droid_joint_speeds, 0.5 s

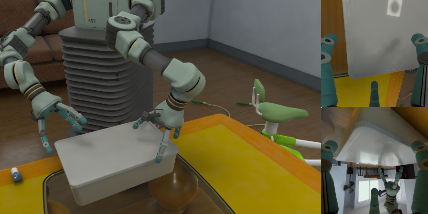R joints 61 10 -70 68 -111 62 63, 575 120 589, 8 72 -69, -81 45 37, 142, tips 0 -82 147, 71 41 147, -71 41 147. L joints 82 -2 105 73 -44 -117 49, 503 388 574, -5 -37 -93, -12 -92 37, 142, tips 0 82 147, 71 -41 147, -71 -41 147. Torso joints 112. Camera 1197 599 1062, -85 -25 -46, -29 96 2

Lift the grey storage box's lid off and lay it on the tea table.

[-0.01, -0.12, -0.02, -0.06, -0.09, -0.07, 0.15, 0.00, 0.000, 0.000, 0.000, 0.000, 0.000, 0.000, 0.000, 0.000, 0.000, -0.01, -0.13, 0.01, 0.07, 0.00, 0.03, -0.01, 0.00, 0.000, 0.000, 0.000, 0.000, 0.000, 0.000, 0.000, 0.000, 0.000, 0.000]
